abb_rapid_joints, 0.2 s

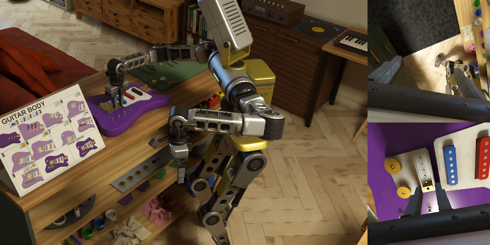R joints 69 41 -66 82 -107 97 92, 515 -243 65, 0 -1 -100, -81 -59 0, 27. L joints -15 111 23 99 111 -93 17, 379 432 236, 0 0 -100, 0 -100 0, 110. Torso joints 424. Base. Camera 633 1447 1189, -21 -78 -59, -97 23 4
T_ROB_R: MoveAbsJ [69.4,40.5,-66.4,82.5,-107.2,97.5,91.7], vmax, fine, tool0;
T_ROB_R: g_MoveTo 27.0;
T_ROB_L: MoveAbsJ [-15.4,111.4,22.7,99.2,111.3,-92.5,16.8], vmax, fine, tool0;
T_ROB_L: g_MoveTo 110.0;
Set_torso [424.0];
Set_base [0.0,0.0,0.0];

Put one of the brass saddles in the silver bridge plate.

T_ROB_R: MoveAbsJ [69.4,40.5,-66.4,82.5,-107.2,97.4,91.7], vmax, fine, tool0;
T_ROB_R: g_MoveTo 33.8;
